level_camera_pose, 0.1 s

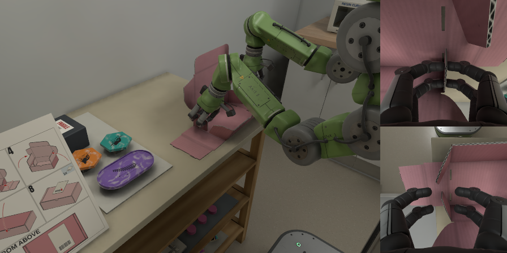R 234 527 1017, 0 100 0, -65 0 -76, 38, tips 19 -27 131, 18 27 130, -18 27 130, -18 -27 131. L 43 568 863, -30 92 26, -65 0 -76, 0, tips 19 10 128, 18 -5 127, -18 -5 128, -18 10 129. Base. Camera 603, 1 57 82, 100 -1 0
R558632504500600500435500424038t500500500i500500500m500500500r500500500 L511642466470592526435500424000t500500500i500500500m500500500r500500500 B500500500

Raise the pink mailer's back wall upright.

R559634504500600500435500424038i500500501 L511642466469591527435500424000t500489492i500522483m500523478r500473477
